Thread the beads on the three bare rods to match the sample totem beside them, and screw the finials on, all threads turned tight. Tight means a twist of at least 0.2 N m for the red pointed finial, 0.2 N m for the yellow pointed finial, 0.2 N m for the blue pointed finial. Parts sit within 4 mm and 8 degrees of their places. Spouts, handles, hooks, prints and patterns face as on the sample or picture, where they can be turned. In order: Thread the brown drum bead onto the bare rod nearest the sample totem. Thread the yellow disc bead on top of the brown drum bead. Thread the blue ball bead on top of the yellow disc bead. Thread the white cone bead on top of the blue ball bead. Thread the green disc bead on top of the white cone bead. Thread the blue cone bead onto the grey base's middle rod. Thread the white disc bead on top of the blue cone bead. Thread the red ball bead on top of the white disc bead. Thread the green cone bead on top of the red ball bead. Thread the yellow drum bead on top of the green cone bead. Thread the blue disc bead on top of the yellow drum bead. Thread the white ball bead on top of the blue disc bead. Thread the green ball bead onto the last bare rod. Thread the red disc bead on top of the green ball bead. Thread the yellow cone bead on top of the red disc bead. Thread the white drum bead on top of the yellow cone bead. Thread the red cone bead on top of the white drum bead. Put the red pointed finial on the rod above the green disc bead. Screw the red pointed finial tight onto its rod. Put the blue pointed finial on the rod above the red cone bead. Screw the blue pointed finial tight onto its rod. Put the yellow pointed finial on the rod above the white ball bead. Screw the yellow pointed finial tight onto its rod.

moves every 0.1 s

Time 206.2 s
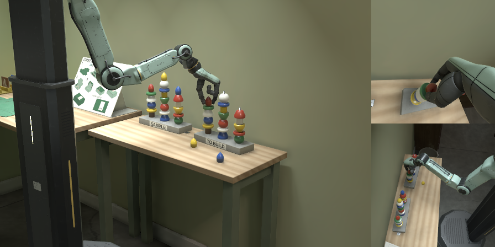C517 R531637805500600500599500510012t520534648i522576650m508554576r486552568e425600762

R499500502499532500500
R499500502499533500500
R499500502499533500500
R499500502499535500500
R499500502499537501500
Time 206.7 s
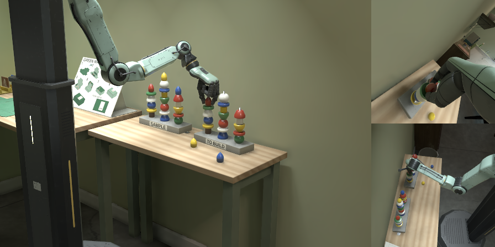C517 R530637805501600501585500448012t520534648i521576650m508554576r486552568e430597769

R500500502499537501500
R500499502499534501500
R500499502499527501500
R500499502499514501500
R500499502499504501500
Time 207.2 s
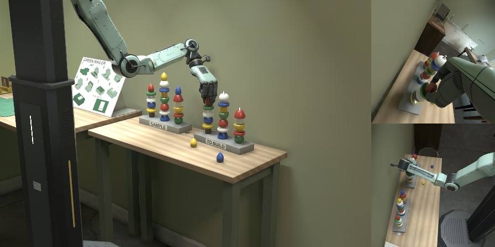C517 R530637805501600500553500415012t520534648i521576650m508554576r486552568e440590779

hold
hold
R500499502500498500500t503517495i502482494
R500499502500497500500t500504499i500496499
R500499502500497501500t500499500i500501500
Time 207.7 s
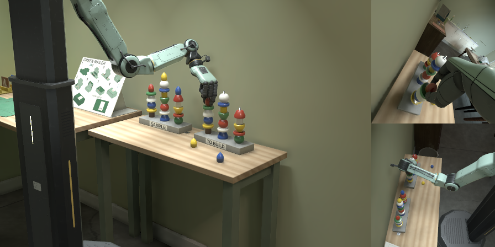C517 R530637805501600500555500416013t521533648i521578650m508554576r486552568e440590779

R500500502500497501500
R501500501500497500500t500499500i501500500
R500500501500495500500t500499500
R500500501500486500500t500496500i500502500
R500500500500475500500t500493500i499507499m500499505r500498504
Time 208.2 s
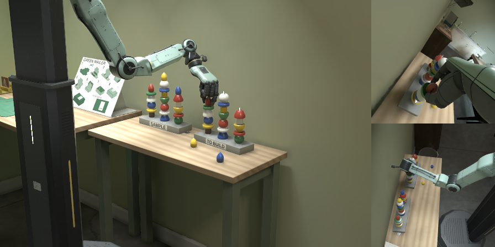C517 R530637806500600500568500427018t520530648i521581651m508554576r486552568e438592777

R499500499500467500500t499494500i498509499m500498508r501497508
R499500499500463500500i498506499m500498509r501497508
R500500499500463500500i499501500m500500507r500499506
R501500500500465500500m500501505r500499504
R501500500500466500500m500500503r500500503
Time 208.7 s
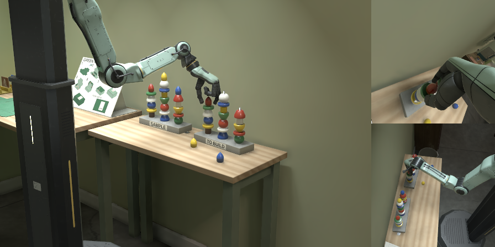C517 R530637806499600499599500486025t520525648i519587650m508552588r487548578e427598766

R500500499501467500500m499501502
R500500499501468500500r500500501
R500500500501468500500
R500501500501469500500
R500501500501469500500
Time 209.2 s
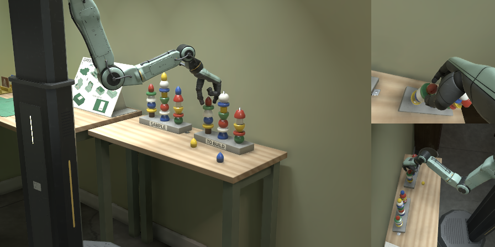C517 R530637806500600499589500545025t519525648i520587650m508552589r487548579e426599760

R500500500500469500500
R501500499500468500500
R500500499501467501500
R500500500500466501500
R501500500500464501500
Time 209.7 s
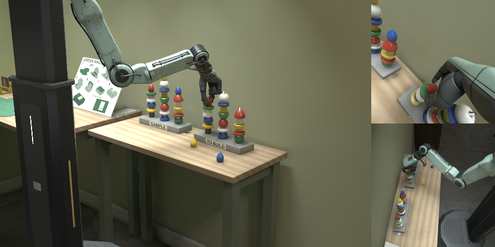C517 R530637806501600499545500589025t519525648i520587650m508552589r487548579e437596759

R500500500500462501500
R500500500500461501500
R500500500500460501500
R500500500500459501500
R500499500500459501500
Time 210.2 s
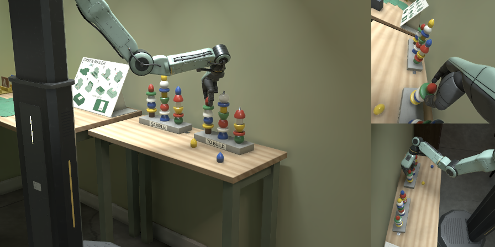C517 R530637806501600500471500596025t519525648i520587650m508552589r487548579e457584761

R500499500499461501500
R499499500499464501500
R499499500499467501500
R500499500499473500500
R500499500500486500500
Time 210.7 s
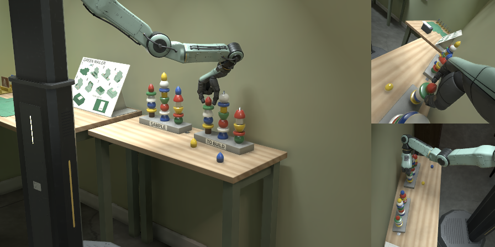C517 R530637806500600500422500562025t519525648i520587650m508553589r487548579e475567769

hold
hold
R500500500499500500500
hold
hold
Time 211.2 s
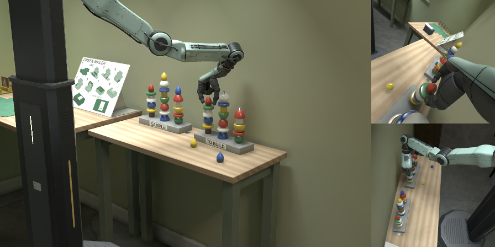C517 R530637806500600499421500562025t519525648i520587650m508553589r487548579e476566770

R500500500500501500500t500502500i500498500
R500499499500502500500t500505500i501494500
R500499499501503500500t500508500i501491500
R499500500501503500500t500510500i501489500
R499501500500503500500t500510500i501489500
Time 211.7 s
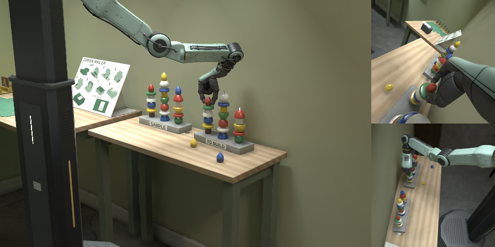C517 R530637806500600500424500565014t519532649i521578650m508553589r487548579e475567769

R500500500500504500500t500498500i500499500
R500500500500514500500t501508498i501490497m500500499r500500499
R500501500500525500500t502519494i503481493m500500496r500500496
R500501500500532500500t503527491i504474490
R500500500500537500500m500500496r500500496
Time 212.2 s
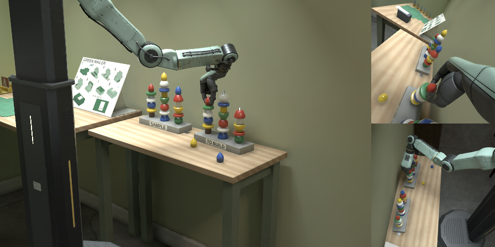C517 R530637806500600499456500590011t518534648i521576650m508553586r487548576e466577764

R500500500500540500500t504527491i504474490m500500496r500500497
R500500500500541499500r500500497
R500500500500541499500m500500496r500501497
R500500500500541499500
R500500500500539499500t505527491m500500496r500501497
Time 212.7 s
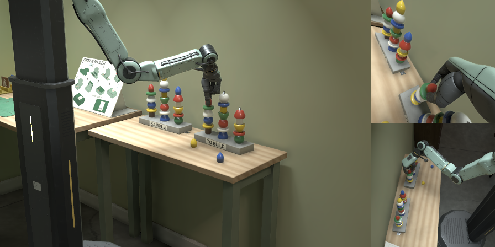C517 R531637806500600499532501595011t518534648i521576650m508553580r487549571e445592759

R499500500500537499500
R499500500500535500500m500500497r500501497
R499500500500533500500m500501497
R499500500500532499500
R499500500499532499500r500501499
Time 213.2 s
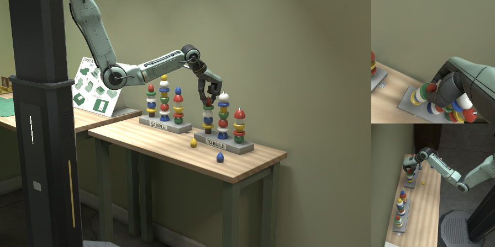C517 R530637805500600501583500555011t518534648i521576650m508554576r487551568e429599759

R499500501499532500500
R499500501499531500500
R499500501499531500500
R499500501499531500500
R499500501499532500500
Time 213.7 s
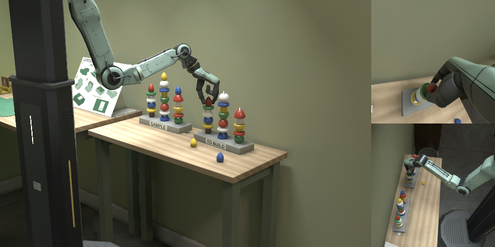C517 R530637805500600501600500499011t518534648i521576650m508554576r487551567e425599762

R499500501499533500500
R499500501499533501500
R500500501499535501500
R500500501499537501500
R499500502499537501500t506527491
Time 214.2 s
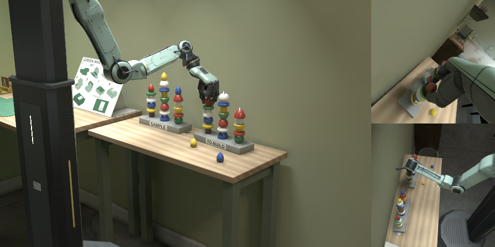C517 R530637805501600501577500437011t518534648i521576650m508554576r487551567e432596772

R500500502499534501500
R500500501499527501500
R500500501499515501500
hold
hold
